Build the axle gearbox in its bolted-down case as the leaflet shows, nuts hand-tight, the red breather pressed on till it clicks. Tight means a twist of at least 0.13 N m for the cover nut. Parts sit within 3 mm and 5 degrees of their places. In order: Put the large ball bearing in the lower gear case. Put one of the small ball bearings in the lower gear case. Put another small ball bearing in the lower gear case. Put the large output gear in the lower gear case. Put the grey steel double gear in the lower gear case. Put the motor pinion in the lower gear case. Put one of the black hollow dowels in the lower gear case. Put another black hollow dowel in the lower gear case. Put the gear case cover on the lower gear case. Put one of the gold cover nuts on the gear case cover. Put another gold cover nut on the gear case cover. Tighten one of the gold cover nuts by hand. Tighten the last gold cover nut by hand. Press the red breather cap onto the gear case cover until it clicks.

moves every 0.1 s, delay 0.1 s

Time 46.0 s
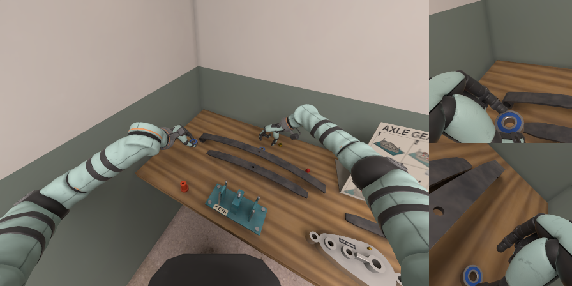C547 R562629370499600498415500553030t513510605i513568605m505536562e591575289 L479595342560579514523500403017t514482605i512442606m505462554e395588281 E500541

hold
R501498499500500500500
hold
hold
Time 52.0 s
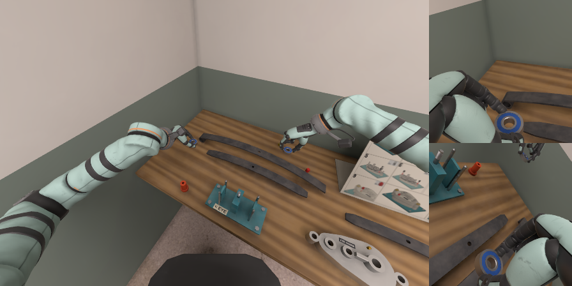C546 R566598332501600501404500529015t513520604i512558605m505538553e622558262 L478595342560579514523500403017t513482605i512442606m505463555e395588282 E500541

hold
Rt500508498i501491498
R500498499t500505499i501494499
Rm500500501 B499499500
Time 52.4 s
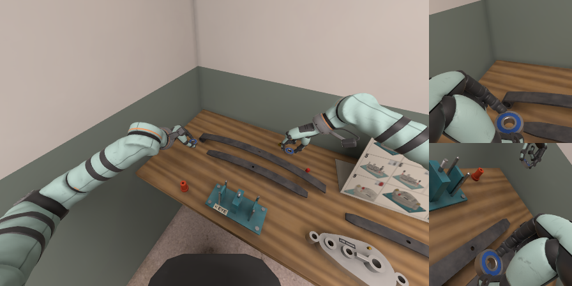C547 R566598331500600500404500528016t513519604i512558605m505538553e622558262 L479595341560579514523500403017t513482605i512442606m505463555e395588281 E500541

B498496499
B495491498
B492487498
B489482497
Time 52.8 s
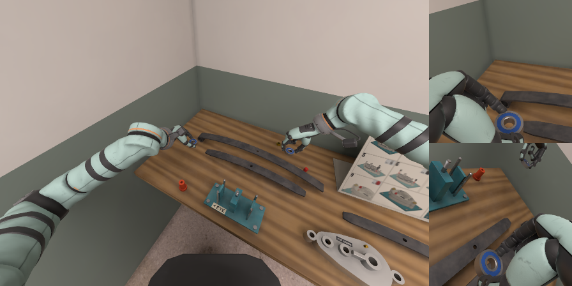C547 R567598331500600500404500528016t513519604i512559605m505538554e623558261 L479595341560579514523500403017t513482605i512442606m505463555e396588281 E500541

B487478496
B484474495
B481470494
B479465493
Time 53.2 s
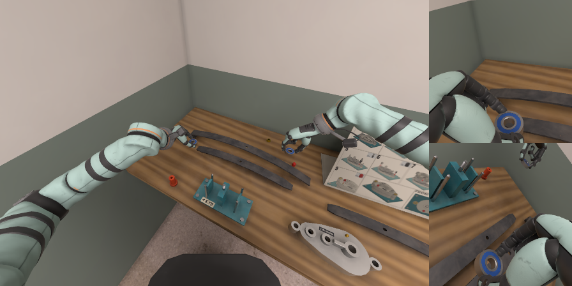C547 R566598331500600500404500528016t513519604i512559605m505538554e622558262 L479595341560579514523500403017t513482605i512442606m505463555e396588281 E500541

B477462493
B475459492
B473455491
B471452491
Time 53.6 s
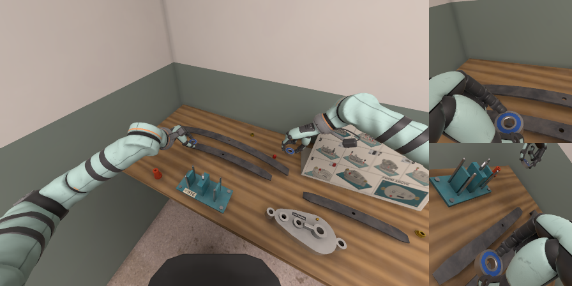C547 R566598331500600500404500528016t513519604i512559605m505538554e622558262 L479595341560579514523500403017t513482605i512442606m505463555e396588281 E500541

B469449490
B467446490
B466444490
B464443489
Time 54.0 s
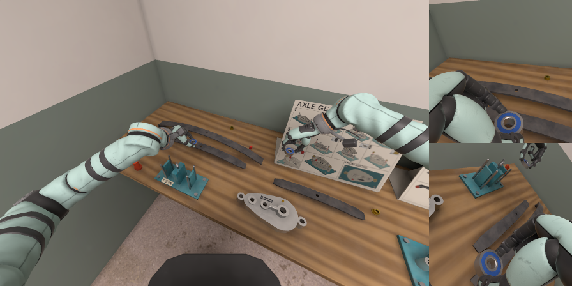C547 R566598331500600500404500528016t513519604i512559605m505538554e622558262 L479595341560579514523500403017t513482605i512442606m505463555e395588281 E500541

B464442488
B463439488
B462438488
B462438488
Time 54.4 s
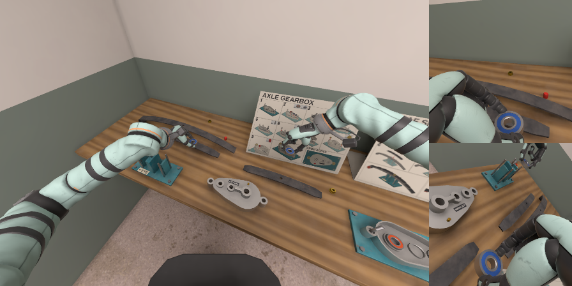C547 R566598331500600500404500528016t513519604i512559605m505538554e622558262 L479595341560579514523500403017t513482605i512442606m505463555e395588281 E500541

B462438488
B462438488
B462438489
B462438489
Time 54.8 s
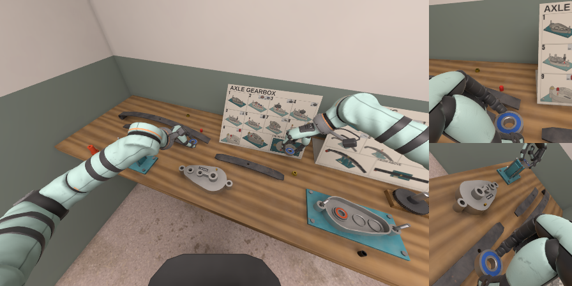C546 R566598331500600500404500528016t513519604i512559605m505538554e622558262 L478595341560579514523500403017t513482605i512442606m505463555e395588281 E500541

B463440488
B464441488
B465443489
B466445490
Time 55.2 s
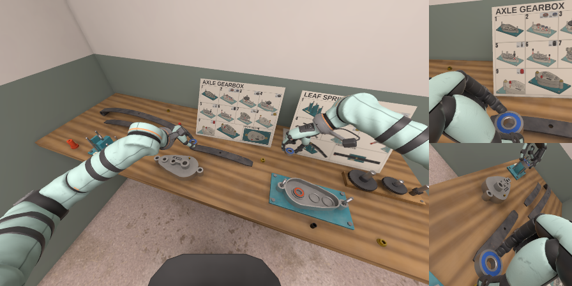C546 R566598331500600500404500528016t513519604i512559605m505538554e621558262 L478595342560579514523500403017t513482605i512442606m505463555e395588282 E500541

B467447490
B469449490
B471452491
B473455492
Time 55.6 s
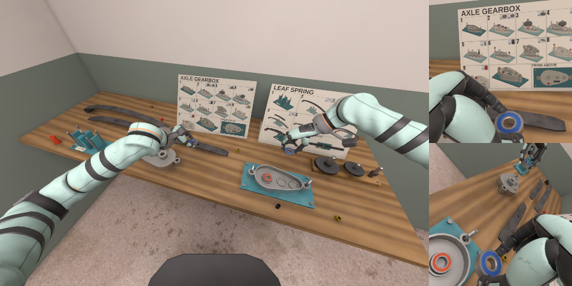C546 R566598331500600500404500528016t513519604i512559605m505538554e621558263 L478595342560579514523500403017t513482605i512442606m505463555e395588282 E500541

B475459492
B477462492
B479466493
R498498499 B481470495
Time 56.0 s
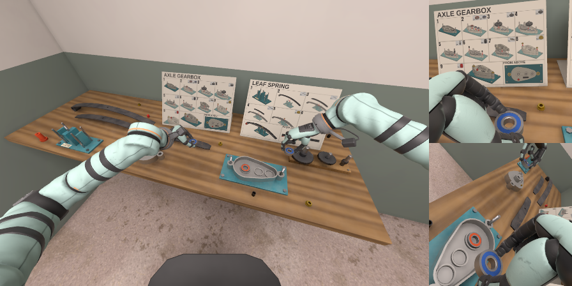C546 R566598331500600500404500528016t513519604i512559605m505538554e621558263 L478595342560579514523500403017t513482605i512442606m505463555e394588282 E500541

B484474495
B487478496
B489482497
B492487497
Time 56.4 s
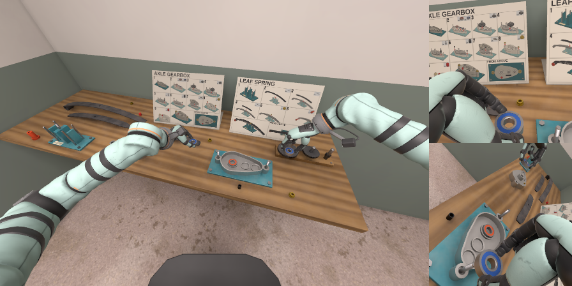C546 R566598331500600500404500528016t513519604i512559605m505538554e621558263 L478595342560579514523500403017t513482605i512442606m505463555e394588282 E500541

B495491498
hold
hold
hold
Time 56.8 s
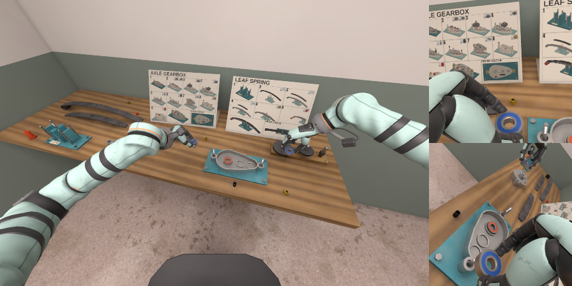C546 R566598331500600500404500528016t513519604i512559605m505538554e621558263 L478595342560579514523500403017t513482605i512442606m505463555e394588282 E500541

hold
hold
hold
hold
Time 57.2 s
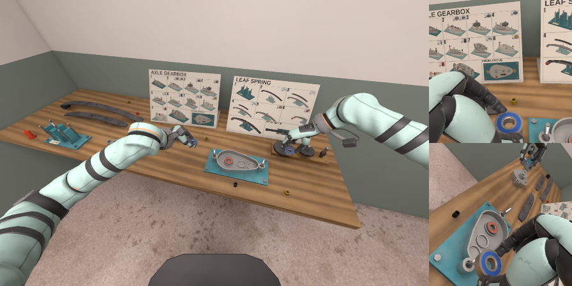C546 R566598331500600500404500528016t513519604i512559605m505538554e622558262 L479595341560579514523500403017t513482605i512442606m505463555e395588281 E500541

Rt499506499m500500501
hold
hold
R485507504 Lt499494499i502507498
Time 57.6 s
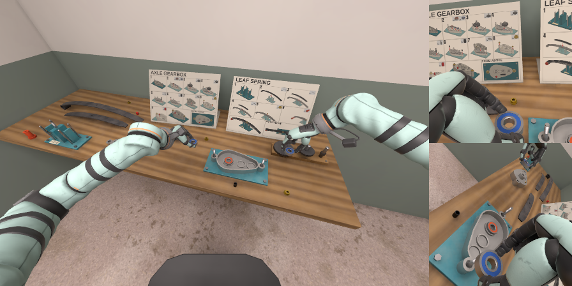C546 R566598331500600500404500528017t512519604i512559605m505538554e622558262 L479595341560579514523500403017t513482605i512442606m505463555e395588281 E500541

R471517509
R463522512i501493498
R460524513500500499500t501508499i501491498
R460526513t501510498i501490497m500500499
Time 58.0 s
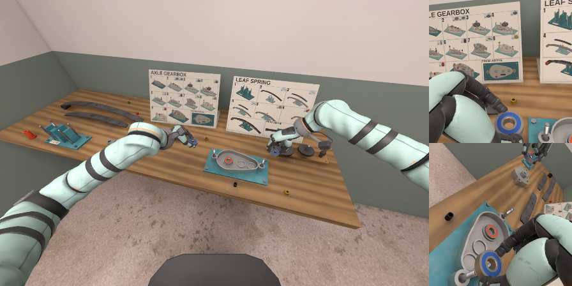C546 R552608337501600499404501528017t512519604i513558605m505538554e614566272 L479595342560579514523500403017t512482605i514442605m505463555e395588281 E500541

R461528513t502511498i502490498
R465532513t501513497i502488497
R472536512t501514497i502487497m500500499 Lt501493499i500506499
R485535509
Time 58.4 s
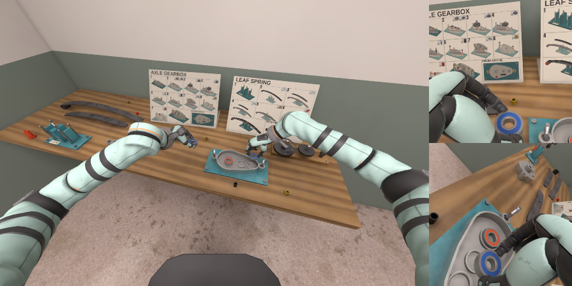C546 R537622344501600499404501528016t512519604i513558605m505538553e602576281 L479595341560579514523500403017t512482605i513442605m505463555e395588281 E500541

R496531505501500501500
R501518502
R501505500
Rt501511497i501489497
